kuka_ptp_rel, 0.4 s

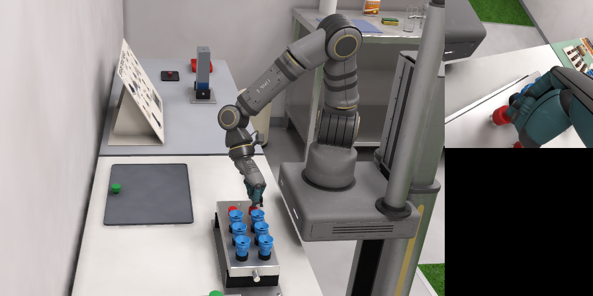R joints -68 13 -63 134 -126 -65 40, 297 135 119, 0 0 -100, -33 94 0, 0, tips 17 37 67, 15 41 105, 5 37 63. Torso joints 546. Base. Camera 546 1198 812, -14 -88 -45, -99 13 5

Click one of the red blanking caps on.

PTP_REL {A1 2.45, A2 3.71, A3 2.05, A4 0.07, A5 3.37, A6 -0.58, A7 -3.58}
